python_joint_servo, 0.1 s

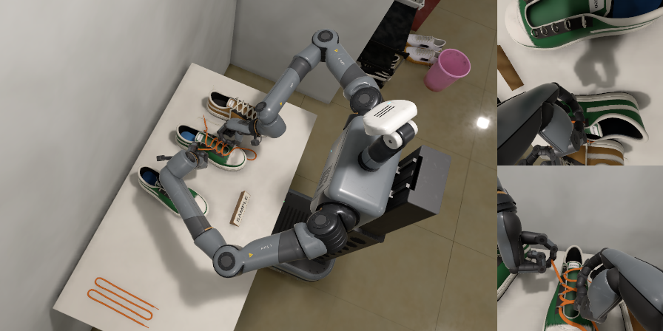R joints 58 60 -68 128 -155 69 -63, 490 -28 121, 23 43 -87, 95 -31 9, 0, tips 17 39 107, 24 50 109, 6 44 65, -13 42 58. L joints 50 48 -54 79 -81 71 -32, 575 32 113, 24 -88 -41, 44 -27 85, 0, tips 17 -40 108, 24 -50 109, 6 -45 64, -13 -42 57. Torso joints 657. Base. Camera 324 526 1452, 3 -35 -93, -92 -38 11
right.servo_j([1.005, 1.055, -1.194, 2.235, -2.703, 1.212, -1.106])
right.gripper.move(0.000)
right.move_thumb(0.017, 0.039, 0.107)
right.move_index(0.024, 0.050, 0.109)
right.move_middle(0.006, 0.044, 0.065)
right.move_ring(-0.013, 0.042, 0.058)
left.servo_j([0.877, 0.833, -0.935, 1.376, -1.410, 1.237, -0.565])
left.gripper.move(0.000)
left.move_thumb(0.017, -0.040, 0.108)
left.move_index(0.024, -0.050, 0.109)
left.move_middle(0.006, -0.045, 0.064)
left.move_ring(-0.013, -0.042, 0.057)
torso.move(0.657)
base.move(0.000, 0.000, 0.000)

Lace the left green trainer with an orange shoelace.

right.servo_j([1.006, 1.055, -1.195, 2.234, -2.702, 1.212, -1.109])
right.move_thumb(0.018, 0.041, 0.106)
right.move_index(0.024, 0.048, 0.108)
right.move_middle(0.006, 0.044, 0.068)
right.move_ring(-0.013, 0.041, 0.061)
left.servo_j([0.842, 0.855, -0.893, 1.417, -1.419, 1.172, -0.799])
left.move_thumb(0.018, -0.045, 0.105)
left.move_index(0.024, -0.046, 0.106)
left.move_ring(-0.013, -0.043, 0.056)
